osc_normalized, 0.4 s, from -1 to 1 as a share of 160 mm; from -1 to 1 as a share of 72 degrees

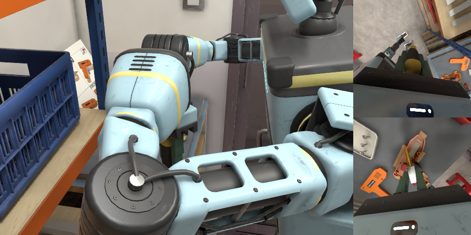R 429 -373 967, -1 0 -100, -74 -68 1, 19. L 288 146 1154, -4 1 -100, 72 -70 -3, 29. Base. Camera 185 719 1571, 14 -86 -49, -99 -16 0

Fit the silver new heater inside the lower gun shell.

[0.063, -0.204, 0.004, -0.003, -0.007, -0.392, 0.80, 0.000, 0.000, 0.000, 0.000, 0.000, 0.000, 1.00, 0.000, 0.000, 0.000]
